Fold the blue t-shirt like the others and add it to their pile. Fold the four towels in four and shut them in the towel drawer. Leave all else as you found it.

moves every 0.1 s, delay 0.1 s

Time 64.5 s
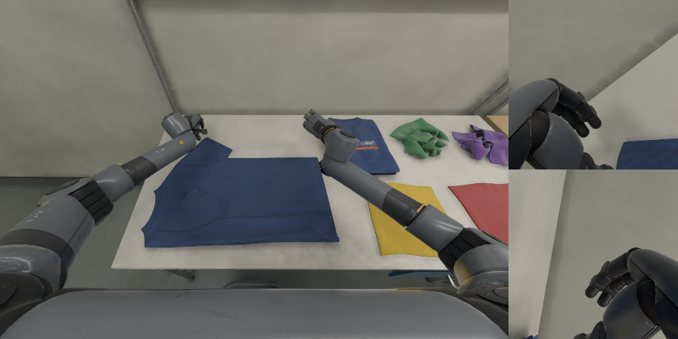C556 R562632388541568561431479570044t517517624i526577625m506577624r485577621e605595268 L439653406500598521500521402044t517484623i526423625m506423625r485423621e411590289 E500555

R503524491482521527500e502491509
R502521490483520524500e502492508
R500519489484518521500e502493507
R500516489486517517500e502493506
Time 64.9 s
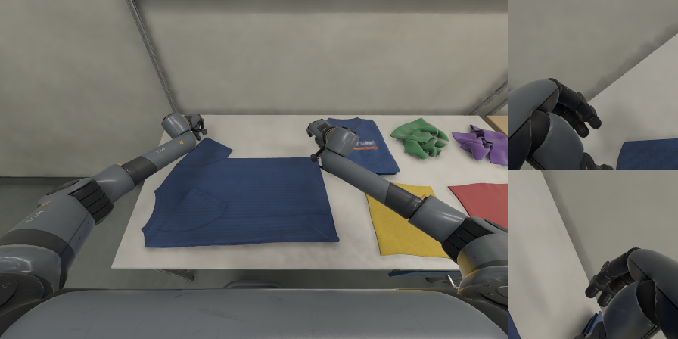C556 R563644383522594528467481592044t517517624i526577625m506577624r485577621e606591271 L439653406500598521500521402044t517484623i526423625m506423625r485423621e411590289 E500555

R500513490488515514500e501494506
R499511491489513512500e501495505
R499509492491511509500e501496504
R499506493493509507500e500497503
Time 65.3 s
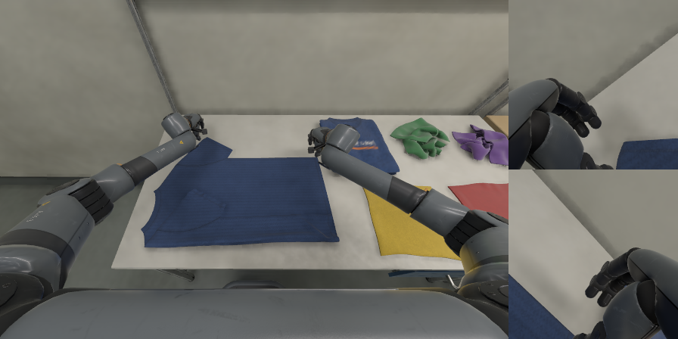C556 R562650378506600507491494599044t517517624i526577625m506577624r485577621e606589273 L439653406500598521500521402044t517484623i526423625m506423625r485423621e411590289 E500555

R499504495495506505500e500497502
R499503497497503503500e500498502
hold
hold
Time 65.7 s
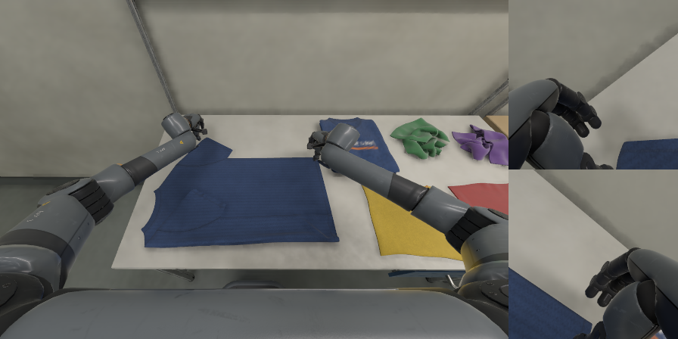C556 R562652376500600500499500600044t517517624i526577625m506577624r485577621e606588274 L439653406500598521500521402044t517484623i526423625m506423625r485423621e411590289 E500555

hold
R502501500t500505500i500496500m500496500r500495500 L501502500499500500500t500496500i500504500m500505500r500505500
R503504501i500495500 L503504501497500500500t500495500i500505500
R504507502t500505500m500496500r500495500 L505506502496500500500m500505500r500505500
R504509502t500503499m500499500 L505507503495500500500t500496500i500503500m500503500
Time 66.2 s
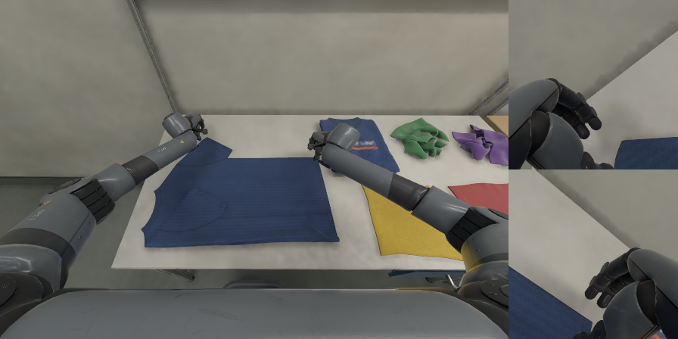C556 R563653376500600500499500600036t517521624i526573625m506574624r485572621e606589274 L440654407501598518500518402037t517480623i526427625m506427625r485427621e414589291 E500555

R505511502t501515497i499492499m500496500 L504509503493499500500t500492499i500505499m500503499
R505512502t500501500i500499500m500500501 L505510502492499501500t500499500i500501500m500501500
R504513502500501500500t501511498i500494499m500496500 L504510502492500501500t500496499i500503499m500502499
R503513501t499493501i500503500m500499500 L503509502493500500500t500502501i500498501m500500501
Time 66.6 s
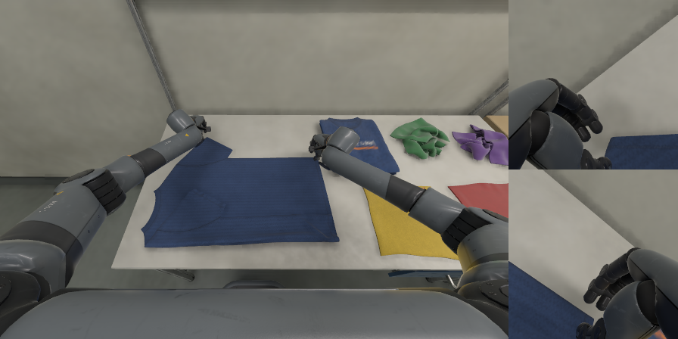C556 R565658377500600500499500600025t517528623i526569624m506571625r485571621e605590274 L442659407500600507500507400029t517476623i526431624m506430624r485429621e420587296 E500555

R502513501 L503510502495500500500m500499500
R501512501i500503501m500501500 L502510501497500500500
R501512501 L500508500
R500511500 L500508500
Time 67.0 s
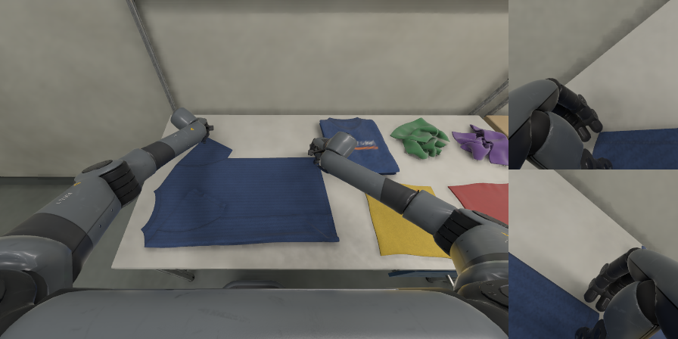C556 R565663378500600500500500600031t516523623i526571625m506570624r485571621e602593274 L443663407500600500500500400031t517477624i526429625m506429624r485429621e427586299 E500555

R500508500 L500507500
R501505500 L500504500
L500502500
hold
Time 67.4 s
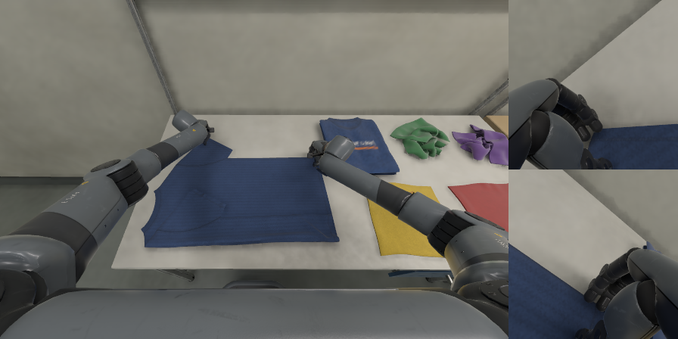C556 R566667378500600500500500600031t516523623i526570625m506571624r485571621e602594274 L443666407500600501500501400032t517477624i526429625m506429624r485429621e429586299 E500555

R499500500
hold
hold
R500501500 L500501499
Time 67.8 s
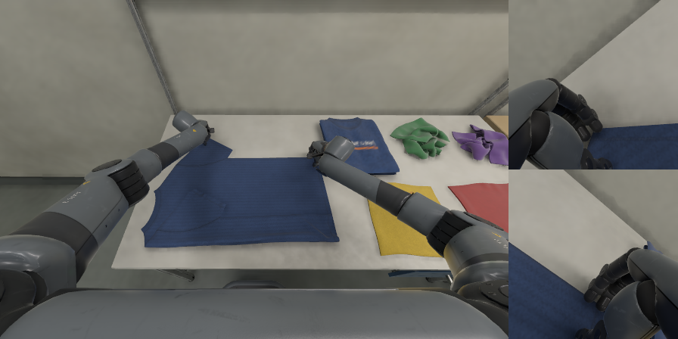C556 R566667378500600500500500600031t516523623i526570625m506571624r485571621e601594274 L443666408500600501500501400032t517477624i526429625m506429624r485429621e429586300 E500555

R500502500 L500502499
R500503500 L500503500
R500503500 L500503500
R500503499 L500502500
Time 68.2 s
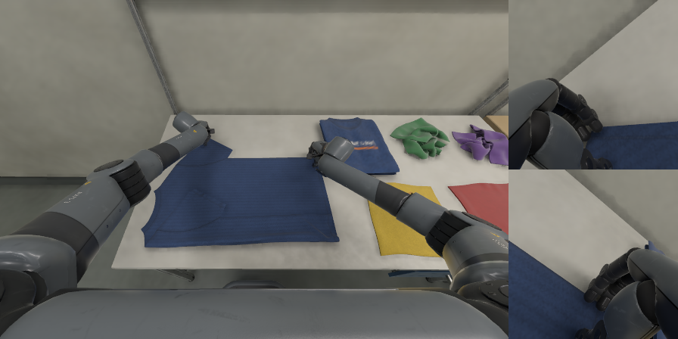C556 R565668378500600500500500600031t516523623i526570625m506571624r485571621e601594274 L443667407500600500500500400032t517477624i526429625m506429624r485429621e430587300 E500555

R500503499 L499502500
L500502500
R501503500t501500501 L500503501
L500503501
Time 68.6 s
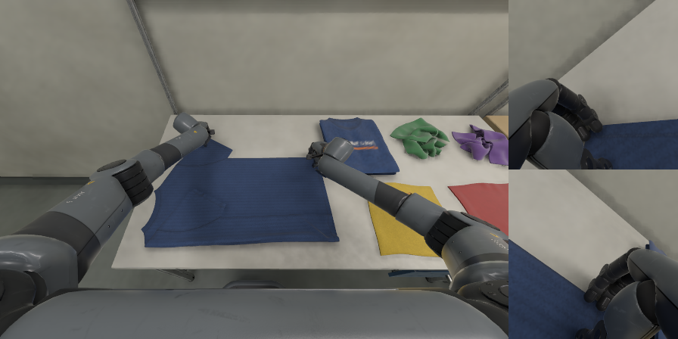C556 R566668378500600500500500600031t516523623i526570625m506571624r485571621e601595275 L443668408500600501500501400032t517477624i526429625m506429624r485429621e432587300 E500555

L501503501
R500504499 L500503500
L500504500
Rt501500500 Lt500500499i500500499
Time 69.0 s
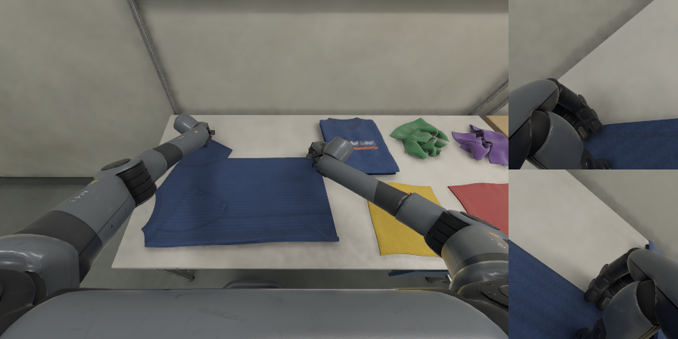C555 R565668378500600500500500600031t517523624i526570625m506571624r485571621e601595275 L443668408500600501500501400032t517477624i526429625m506429624r485429621e433587301 E500555

hold
hold
hold
Rt501503500i500497500m500497500r500497500 Lt500494499i500502500m500501500r500505500
R500503500t500505500i499495500m500495500r500494500 Lt502480495i499510498m500505498
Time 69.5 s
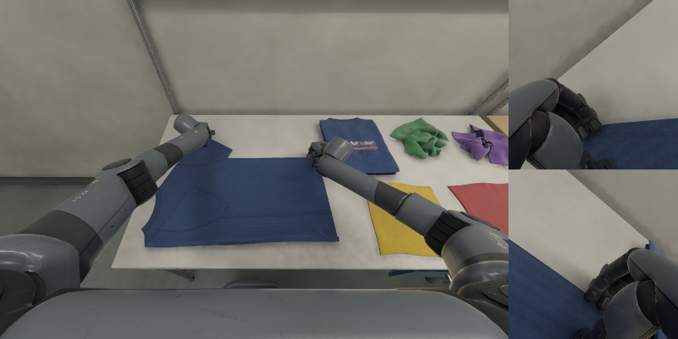C555 R565668378500600500500500600030t517523624i526570625m506570624r485570621e601595275 L443669408500600501500501400031t517477623i526429624m506429624r485430621e433587301 E500555

Ri499494500 Lt504467489i499517495m500510497
Rt500505500i499494500m500495500r501494500 Lt504465484i498520493m500512496r500503500
Rt500505500i499494500m500495500r501494500 L500503501t503476489i499515495m500510498r500504500
Rt501506500i499494500m500495500r501494500 Li499514495m500507498r500505500
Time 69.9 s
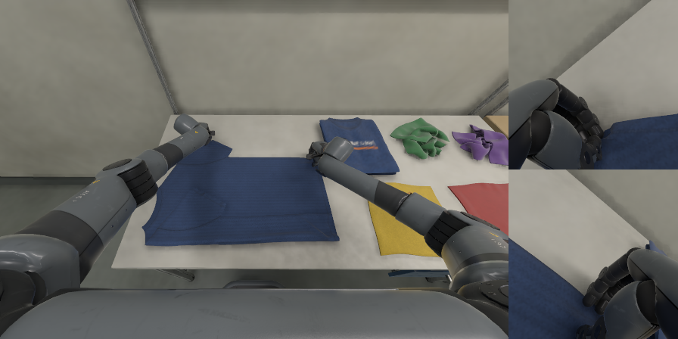C556 R565668378500600500500500600019t516528624i525562625m506564625r486563621e601594275 L443669408500600501500501400000t518449615i525441621m506440621r486435621e435587301 E500555

Rt501506500i499494500m500495500r501494500 L500502500i499515495m500506499r500505500
R501504500t500506500i499493500m500495500r501494500 Lt503485492i499517494m500506499r500505500
Rt500507499i499493499m500495500r501494500 L499504500t503484491m500506499r500504500
Rt500507499i499492499m500495500r501494499 Lt504483491i499518493m500506499r500504500
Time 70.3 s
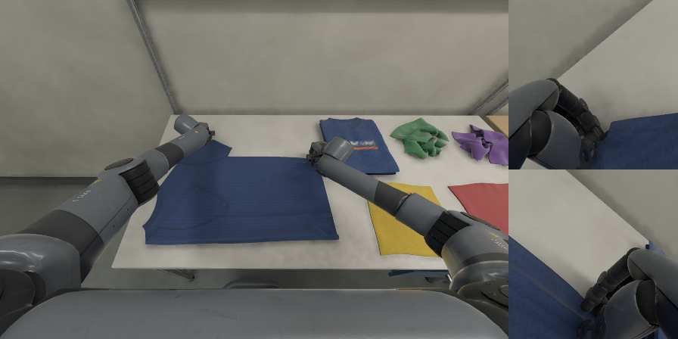C555 R565668378500600500500500600007t516533624i524555625m506558625r487555621e601595275 L444669408501600501500501400000t517447615i524443622m506445621r486441621e435587301 E500555

Rt500507499i499493499m500495500r501494499 Li499518492m500506498r500504500
Rm500495500r501494500 Lt504483491m500507498
Rt501506500i500495499m500494500 Lt504482490i498519492r500503500
Rt501501500m500494500 Lm500507497
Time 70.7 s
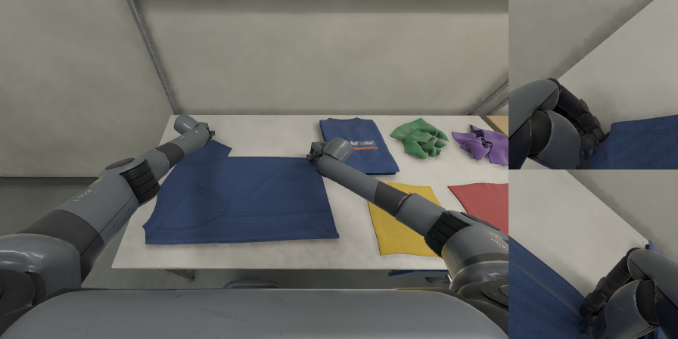C555 R565668378500600500500500600000t516536624i524551625m506553625r487548621e601595275 L443669408501600501500501400000t517447616i524444623m506446622r487445621e435587301 E500555

Rt501509497i500494498m500497498 Lt505482489m500508497r500502500
Rt503525490i499485494m500492496 Lt505481488i498520491
Rt506539480i498477488m500489493 Lm500508497
Rt507542476i498475486m500487492 L499504499t505480488m500508496r500501500
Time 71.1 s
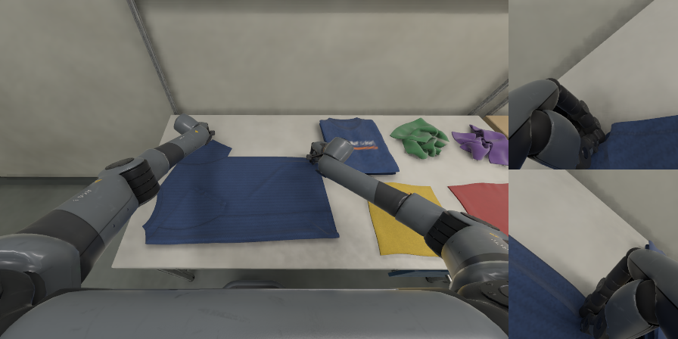C555 R565668378500600500500500600000t515542623i523545623m506551625r487547621e601595275 L443669408501600501500501400000t517447617i524444623m506446622r487447621e435587301 E500555

Rt508538478
Rm500486492 Li498520490m500509496
Ri498481489 Lr500501500
Li498521490
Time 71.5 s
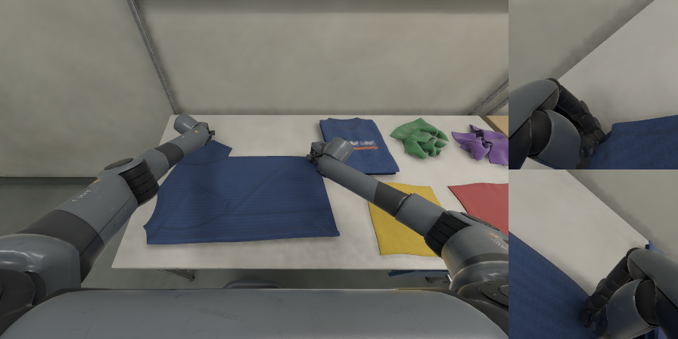C555 R565668378500600501500499600000t513544622i523544623m506553625r487547621e601595275 L443669408501600501500501400000t517447617i524444623m506447623r487448621e434587301 E500555

Rt509535479 Lt505479487
R501505500
hold
R501504500
L500504500
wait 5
R501503500 L500503498
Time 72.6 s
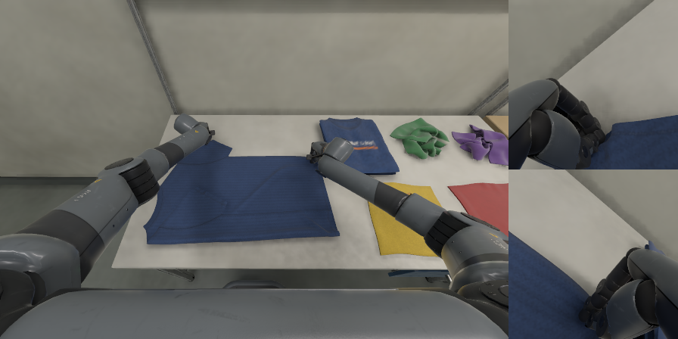C555 R565668378500600501500499600000t513544622i523544623m506554626r487547621e601595275 L443669408501600501500501400000t517447617i524444624m506447623r487448621e435587301 E500555

R501501499500500500500 L500500497
R501499498 L500497495
R501496498501500500500 L500493494
R500493497 L500489493501500500500
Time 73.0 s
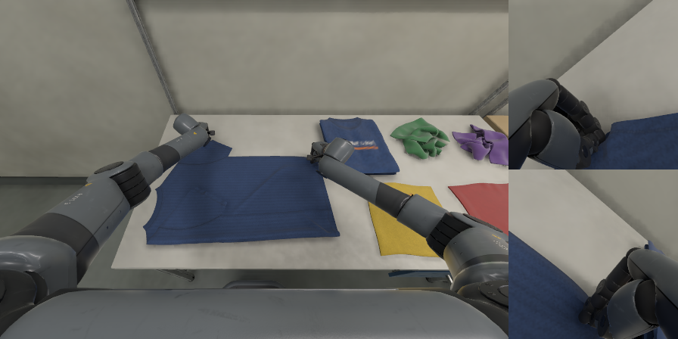C556 R566667377500600501500499600000t512549620i523542622m506553626r487547621e602594273 L443667406500600501500501400000t517447617i524444624m506447623r487448621e427588298 E500555

R500491497501500500500 L500487493
R500492497502500500500m500484491 L500488493501500500500m500509496r500501500
R500492497 L501488493501500500500
R500494498 L500491494501500500500t500510507i500503501m500502502r500504500
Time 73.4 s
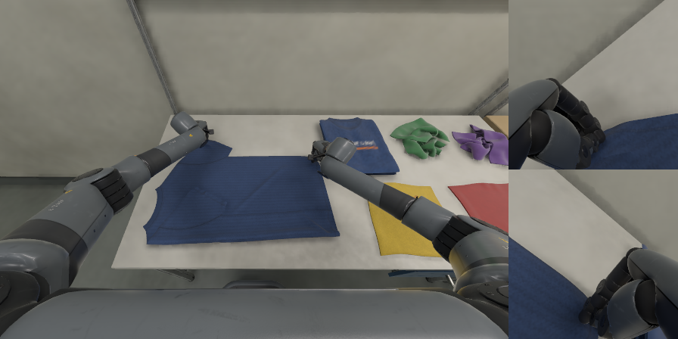C556 R566664376500600503500497600000t513549620i523542622m506554626r487547621e604594271 L443661403500600503500503400000t517447617i524444624m506447623r487449621e419588294 E500555

R500497499
Rt506509497i500499499m500492496r500504500 L500500500t500508505i499506500m500503501
Lt500504502i499510498m500506499
Rt506517492i500494496m500490495 Lt500506502i499506498m500501499r500496500
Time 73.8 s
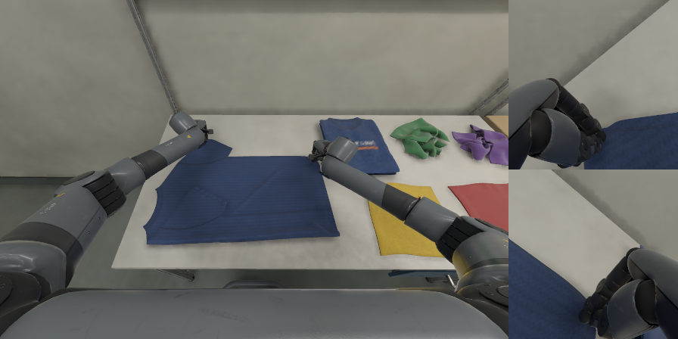C556 R566663376500600503500497600000t513548621i523544622m506554626r487550621e604594271 L443660403500600503500503400000t517451622i524443627m506449626r487452621e417588294 E500555

Rt506516492i500494497m500491495 Lt500507501m500500499
Rt505512494i500497498m500493496r500502500 Lt499508501i500503499m500497500r500495500
Rt503496500i501511503m500506500r499510501 Lt499518502i501493500m500489501r499488501
R499499500t498474502i503528504m500520500r498520501 Lt499530503i502482501m500480502r498477501
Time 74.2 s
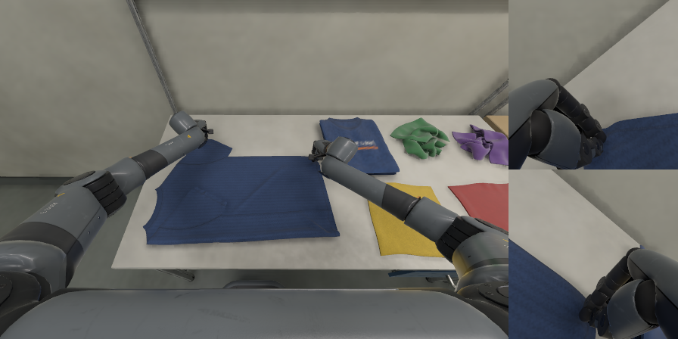C556 R566663376500600503500497600000t513549620i523546622m506556626r487554621e604593271 L443660403500600503500503400000t517458623i524443626m506445626r487446621e417588294 E500555

Rt497466503i503535504m500524500r498522500 Lt500530500i503471500m500472500r498474500
R499500500499500500500t498467502m500516499r498520499 L500501500499500500500t500520499i502481498m500481498r498483499
R499500499t503482500i501514499m500511498 Lm500489498r499491499
Rt505492500m500505499 L500500501i500499499
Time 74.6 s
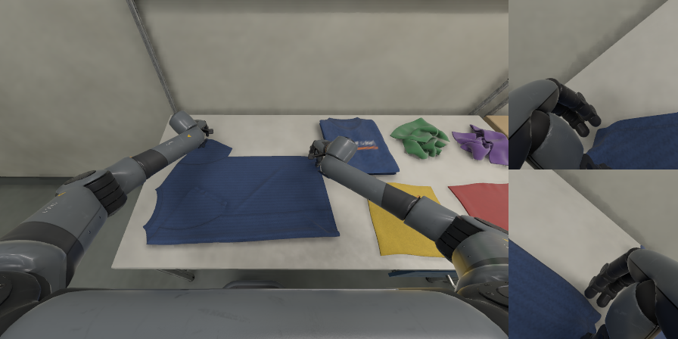C556 R565663376500600502500498600048t511514622i527580626m506578626r485579621e604593271 L443661403500600502500502400051t516487623i527419625m506420625r485421621e418588294 E500555

Lm500499500r500498500
R499499500t502499501m500501500r500501500 L500500500i500501500
R499499500499500500500 L500501500499500500500t501500501
hold
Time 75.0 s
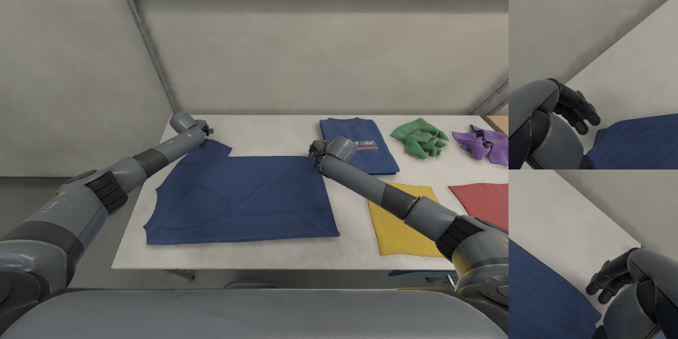C556 R565663375500600502500498600054t515511623i527582625m506582625r484581621e604593272 L443661403500600502500502400053t516488623i527419625m506419625r484419621e418588294 E500555

R499500500t501501500
Ri500499499m500499499 L500500500
R499499499t501501500
R499499499499500500500 L500500500499500500500
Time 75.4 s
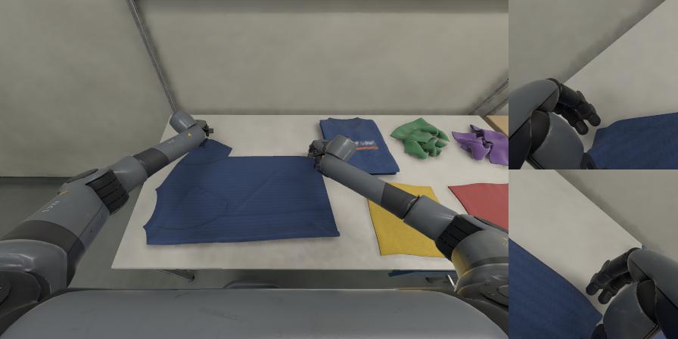C556 R565662375500600501500499600052t516512623i527581624m506581624r484581621e604593272 L443661403500600501500501400052t517488624i527420625m506419625r484419621e419588295 E500555

hold
hold
R499500500 L500501501
hold
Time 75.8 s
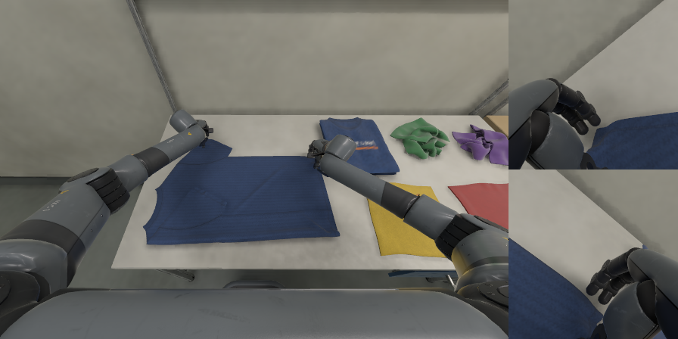C556 R564662375500600500500500600052t516512623i527581624m506581624r484581621e604593272 L443661403500600500500500400052t517488624i527420625m506419625r484419621e419588295 E500555

hold
hold
R500502499t500504500i500497500m500497500r500497500 L500503499
R500505499t501510499i500495500 L500506498499500500500
R500506499499499500500t500502500i500498500m500499500r500498500 L500507498
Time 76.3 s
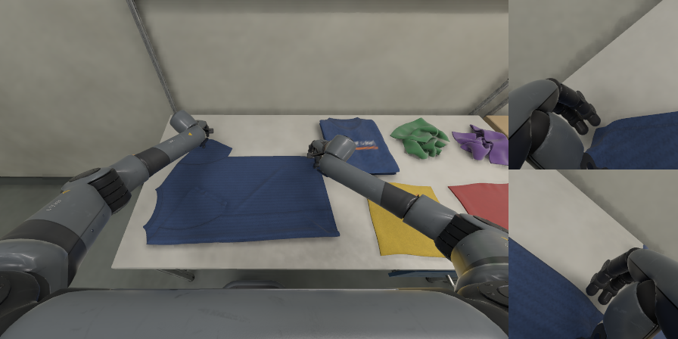C556 R564663375500600500500500600046t517516623i526578624m506579624r485579621e604593272 L443663403500600500500500400052t517488624i527420625m506419625r484419621e420588295 E500555

R500506500t501507500i500496500m500498500r500499500 L500506499
R500506500t500497500i500500501m500499500r500499500 L499507498
R499506499t500498500 L499507498
Ri500501500 L500504499
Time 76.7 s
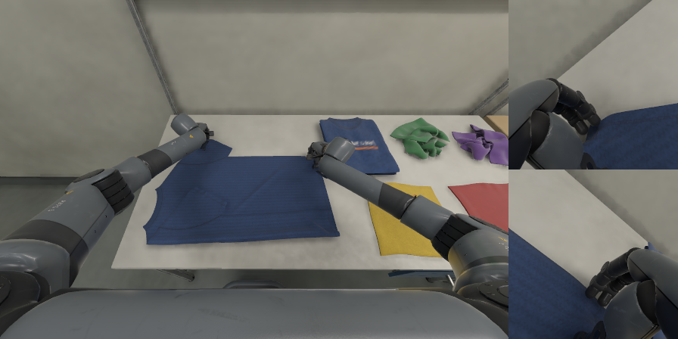C556 R564666375500600499499501600043t517518623i526577625m506577624r485578621e603594272 L443666402500600500500500400052t517488624i527420625m506419625r484419621e421589295 E500555

hold
hold
R501500500
R501501500 L500502500
R500502500 L500503499
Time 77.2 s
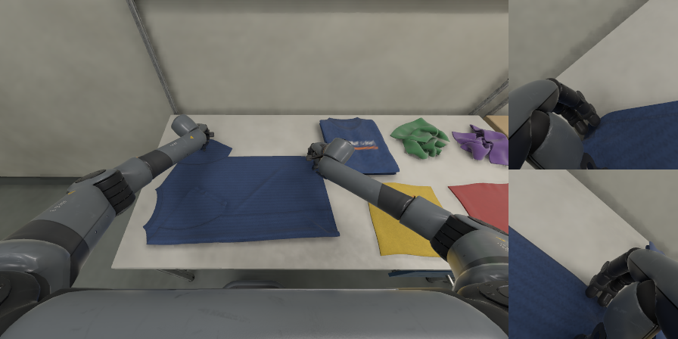C556 R564666375500600500499500600044t517516623i526577625m506577624r485578621e602594272 L443666402500600500500500400052t517488624i527420625m506419625r484419621e422589295 E500555

R500503500 L500503499
R500503500 L500503500
R500503500 L500503500
R500503500 L500503500
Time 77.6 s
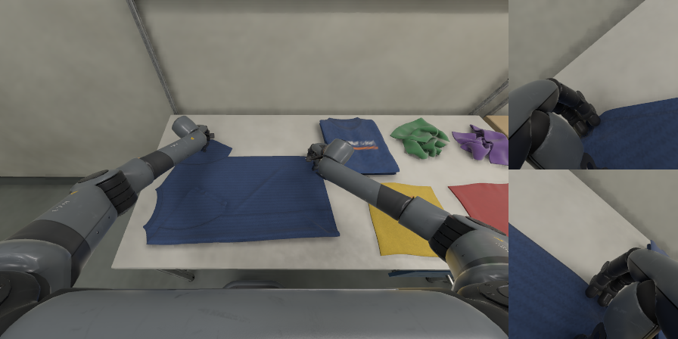C556 R564668375500600500499500600044t517516623i526577625m506577624r485578621e602595272 L443668402500600500500500400052t517488624i527420625m506419625r484419621e423590295 E500555

R500503500 L500503500
R499504499 L500504500
hold
R500504500t500499501 Li500499500
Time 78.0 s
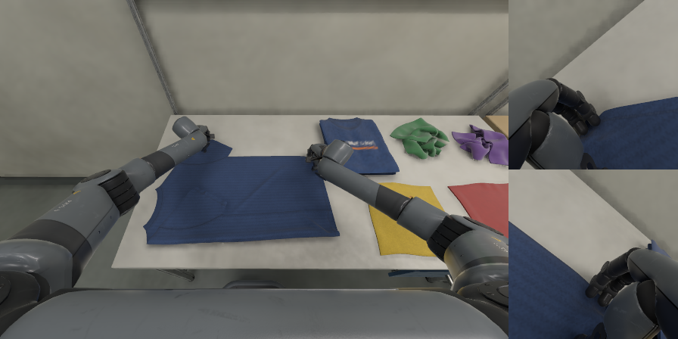C555 R564668375500600500499500600044t517517623i526577625m506577624r485578621e601595273 L443668403500600500500500400052t517488624i527420625m506419625r484419621e424590296 E500555

Ri500501500m500500501 Lt500499499
hold
hold
Rt500505500i500496500m500495500r500495500 L500504500t500495500i500505500m500505500r500505500
hold
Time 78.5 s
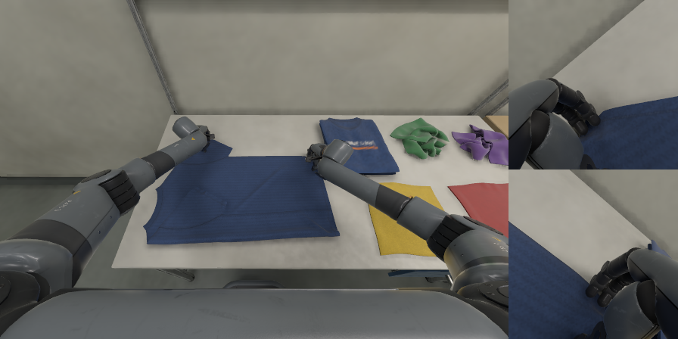C555 R564668375500600500499500600043t516517624i526577625m506576625r485577621e601595273 L443668403500600500500500400051t517487623i527420625m506420625r484420621e424590296 E500555

Ri500495500m500494500r500495500 Lt500495501m500505500r500505500
Rt501505500i500496500m500495500r500495500 L500505500t500496500i500505500m500505500r500505500
Rt501505500i500496500m500495500r500495500 Lt500496500i500505500m500505500r500505500
Rt501505500i500496500m500495500r500494500 Lt500495500i500505500m500505500r500506500
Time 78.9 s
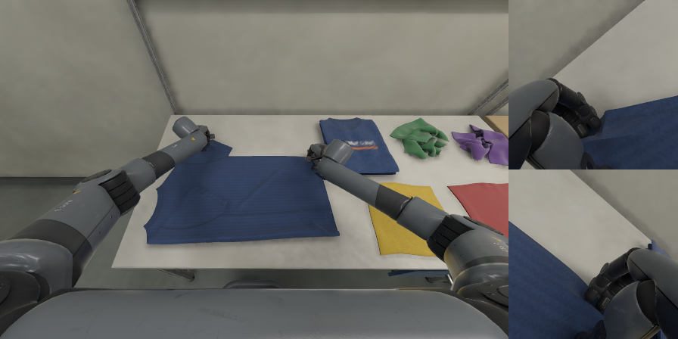C555 R564668375500600500499500600033t516521624i526571624m506569625r485570621e601595273 L443668403500600500500500400041t517483623i526426625m506427624r485427621e424590296 E500555

Rt501506500i500496500m500495500r501494500 Li500505500m500505500r500506500
Rt500506500i500496500m500495500r500494500 Lt500495500i500505500m500505500r500506500
Rt500506500i500496500m500495500r501494500 Lt500495500i500505500m500505500r501506500
R500504501t500507499i500496500m500495500r501494500 Lt500494500i500505500m500505500r501506500
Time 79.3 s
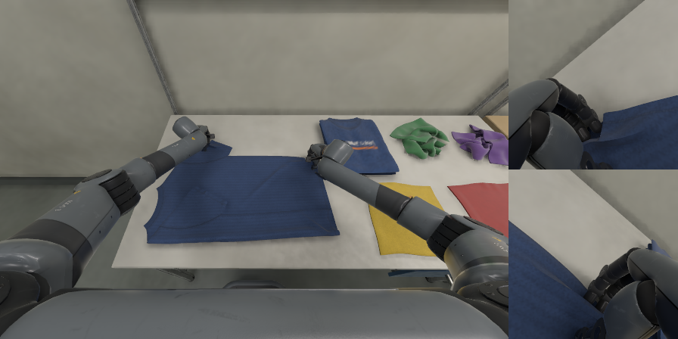C555 R564668375500600500499500600023t516525624i525566625m506563625r486563621e602595273 L444668403500600500500500400032t516481624i525431625m506433624r486434621e424590296 E500555

Rt500507499i500496500m500495500r501494500 L499504500t500494500i500505500m500505500r501506500
Rt501507500i500496500m500495500r501494500 Lt501494500i500505500m500505500r501506500
Ri500496500m500495500r501494500 Lt501493500i500505500m500505500r501506500
Rt501505500i500495500m500495500r501494500 L500505500t500493500i500505500m500505500r501506500
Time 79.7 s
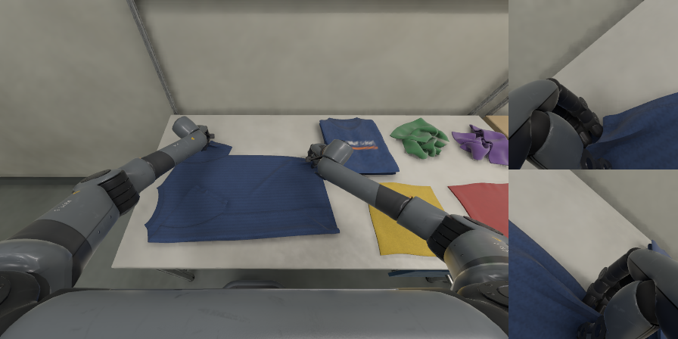C555 R564668375500600500499500600012t516530624i525561625m506557625r487555621e602595273 L443668403500600500500500400021t517476624i525437625m506439624r486442621e423590296 E500555

Rt500507500i500495500m500495500r501494499 Lt500493500i500505500m500505500r501506500
R501505501t500507499i500495500m500494500r501494499 Lt500493499i500505500m500505500r501506499
Rt500508499i500495500m500494500 Lt501492499i500505500m500505500r501506499
Rt500503499i499495500m500494499 L500504501t501492499i499505500m500505500r500505500
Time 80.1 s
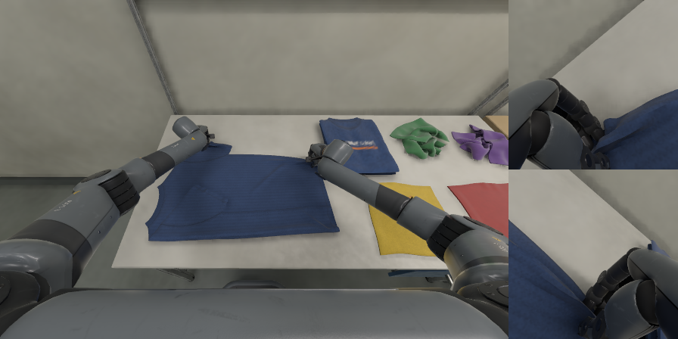C555 R564668376500600500499500600003t516534624i524556625m506552625r487548621e601595273 L443668403500600500500500400009t516469624i524443625m506445625r487449621e424590296 E500555

Ri499494500m500499499 Li499505500m500505500
Ri499493499 L500505500t500495500i499506500m500505500r500502500
R501504499t501509498m500497499 Lt500495500i499506499m500505500
Rt503525491i499488494m500492496 Lt500494500i499506499
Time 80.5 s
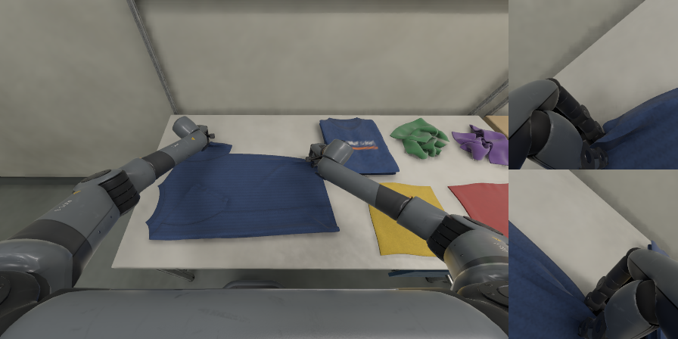C555 R564668375500600500499500600002t516533624i524552625m506552625r487547621e602595273 L444668403500600500500500400001t517466624i524448625m506449625r487452621e424590296 E500555

Rt506538482i498481490m500487494 Lt501491497i499506498m500503498
R500505500t507544476i498477487m500485492 L499505499t503474490i499516494m500509496
Lt505460480i498523489m500513493
Lt507455476i498526486m500515492
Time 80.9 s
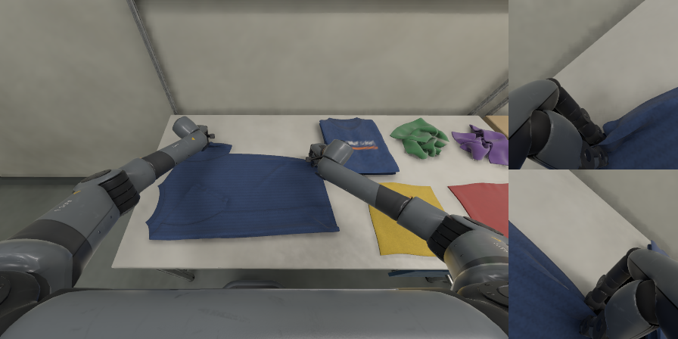C555 R564668376500600500499500600000t516536624i524551625m506552626r487547621e601595273 L443668403500600500500500400000t516465624i524450625m506450625r487452621e424590296 E500555

hold
hold
hold
hold
L500505500
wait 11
R501502500 L500501499
R501500500500500501500 L500496497500500500500
